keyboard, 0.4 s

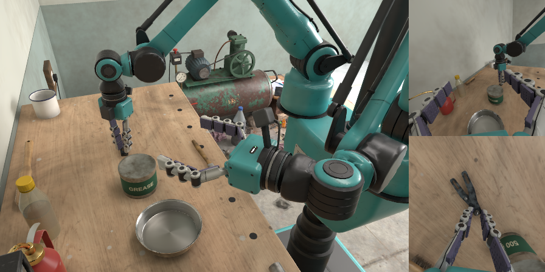R -243 583 752, 0 100 0, 90 0 -44, 19. L -37 328 438, -85 7 53, 53 -5 85, 116. Camera 619, 0 59 81, 100 -1 0

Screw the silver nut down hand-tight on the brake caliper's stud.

R> f1 q46
